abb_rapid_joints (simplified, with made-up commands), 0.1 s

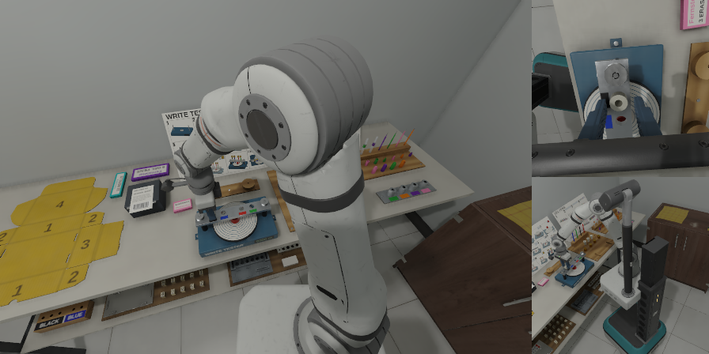R joints -46 19 118 0 44 121, 370 323 986, 0 0 -100, 96 27 0, 35. Torso joints 514. Base. Camera 3 151 1544, 68 0 -74, 0 -100 0
MoveAbsJ [-46.3,18.7,117.6,-0.2,43.7,120.9], v10, fine, tool0;
g_MoveTo 35.3;
Set_torso [513.7];
Set_base [0.0,0.0,0.0];

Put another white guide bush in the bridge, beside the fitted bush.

MoveAbsJ [-41.0,17.0,117.9,-0.1,45.3,115.6], v300, fine, tool0;
Set_base [-0.2,0.0,0.0];
